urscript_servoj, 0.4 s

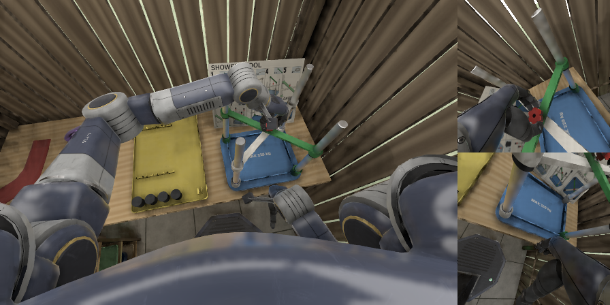R joints -14 -44 -11 133 -20 -81 36, 167 -169 927, -40 2 -92, 88 -26 -39, 96, tips 15 -12 123, 21 106 124, 4 106 125, -13 107 122, -28 104 102. L joints -2 71 -81 80 64 -59 7, 420 -185 1069, 0 1 -100, -29 96 1, 27, tips 16 -26 124, 23 -68 125, 6 -68 125, -10 -40 59, -21 -40 53. Torso joints 725. Base. Head -6 64. Camera 94 -8 1565, 44 -5 -90, -11 -99 0
servoj([-0.2372, -0.7718, -0.1967, 2.3262, -0.3530, -1.4160, 0.6336]) # right
rq_move(0) # right
set_thumb([0.015, -0.012, 0.123]) # right
set_index([0.021, 0.106, 0.124]) # right
set_middle([0.004, 0.106, 0.125]) # right
set_ring([-0.013, 0.107, 0.122]) # right
set_little([-0.028, 0.104, 0.102]) # right
servoj([-0.0268, 1.2329, -1.4116, 1.4024, 1.1257, -1.0330, 0.1301]) # left
rq_move(183) # left
set_thumb([0.016, -0.026, 0.124]) # left
set_index([0.023, -0.068, 0.125]) # left
set_middle([0.006, -0.068, 0.125]) # left
set_ring([-0.010, -0.040, 0.059]) # left
set_little([-0.021, -0.040, 0.053]) # left
set_torso([0.725])
set_base([0.000, 0.000, 0.0000])
set_head([-0.1083, 1.1164])

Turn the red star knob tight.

servoj([-0.2370, -0.7706, -0.1953, 2.3257, -0.3515, -1.4168, 0.6322]) # right
servoj([-0.1470, 1.2430, -1.2608, 1.0270, 1.6451, -1.2537, -0.9503]) # left
rq_move(223) # left
set_thumb([0.015, -0.039, 0.121]) # left
set_index([0.022, -0.061, 0.123]) # left
set_middle([0.006, -0.061, 0.123]) # left
set_ring([-0.011, -0.041, 0.057]) # left
set_little([-0.021, -0.041, 0.052]) # left
set_base([0.000, 0.000, 0.0001])
set_head([-0.1060, 1.1136])
